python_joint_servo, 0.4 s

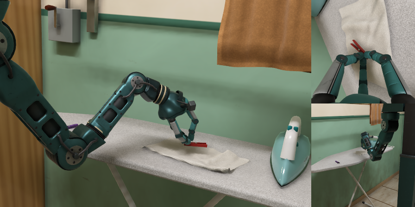R joints 25 28 106 -30 -70 -157, 545 -313 933, 28 -40 -87, -49 72 -49, 1, tips 0 -7 151, 9 5 152, -8 4 153. Torso joints 594. Camera -460 -646 1321, 88 40 -26, 42 -90 6
arm.servo_j([0.433, 0.482, 1.858, -0.530, -1.228, -2.739])
arm.gripper.move(0.001)
arm.move_thumb(0.000, -0.007, 0.151)
arm.move_index(0.009, 0.005, 0.152)
arm.move_middle(-0.008, 0.004, 0.153)
torso.move(0.594)

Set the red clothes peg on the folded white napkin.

arm.servo_j([0.466, 0.441, 1.800, -0.521, -1.125, -2.708])
arm.gripper.move(0.000)
arm.move_thumb(0.000, -0.006, 0.151)
arm.move_index(0.005, 0.003, 0.150)
arm.move_middle(-0.002, 0.001, 0.150)
